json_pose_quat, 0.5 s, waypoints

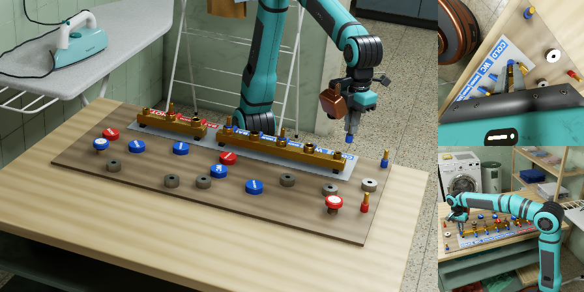R 465 489 128, -1 0 -100, 44 90 0, 10. Base. Camera 2171 1006 1004, -77 -42 -48, -50 86 6
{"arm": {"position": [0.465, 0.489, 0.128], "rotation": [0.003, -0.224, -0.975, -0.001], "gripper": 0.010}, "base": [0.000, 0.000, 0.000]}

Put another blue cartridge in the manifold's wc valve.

{"arm": {"position": [0.532, 0.404, 0.141], "rotation": [-0.001, -0.023, -1.000, 0.000], "gripper": 0.000}}
